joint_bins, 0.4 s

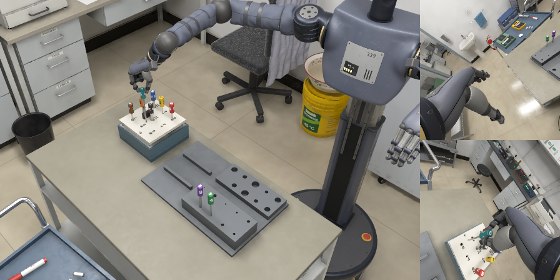R joints 72 79 -69 85 52 -80 72, 519 -625 1154, 0 0 -100, 43 -90 -1, 6, tips 15 31 124, 16 60 125, 7 45 63, -10 43 56, -22 42 51. L joints 109 68 -75 122 88 -87 44, 458 256 1341, 0 0 -100, -98 19 0, 96, tips 15 12 123, 21 -106 124, 4 -106 125, -13 -107 122, -28 -104 102. Torso joints 853. Base. Camera 1413 362 2143, -58 -44 -69, -60 80 0

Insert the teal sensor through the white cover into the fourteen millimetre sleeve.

116 127 126 107 128 145 129 0 128 130 127 128 126 127 128 128 128 128 128 128 128 128 128 128 129 128 128 128 128 127 255 128 128 128 128 128 128 128 128 128 128 128 128 128 128 128 128 128 128 128
